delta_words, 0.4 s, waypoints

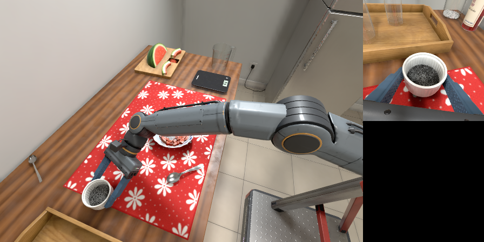R -254 600 194, -53 60 -60, -75 0 66, 87. Camera 636, 2 75 66, 100 -3 0

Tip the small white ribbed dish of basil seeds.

R right 46 up 21 away 33 tipaway 11 ccw 13 tipright 7 close 10
